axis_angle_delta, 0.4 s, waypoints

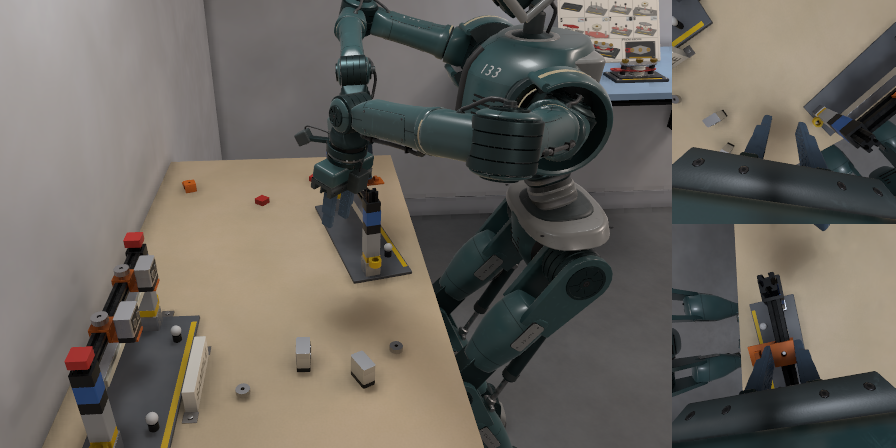R 364 29 196, -4 27 -96, 98 21 2, 28. L 423 198 196, 13 -13 -98, -70 -71 0, 34. Base. Camera 477 1141 734, -5 -86 -51, -100 6 -1

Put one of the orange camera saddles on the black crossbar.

right position: 0.0 0.0 -1.0; rotation: -0.45 0.89 0.03 1.0; gripper: 0.0
left position: 0.0 0.0 0.0
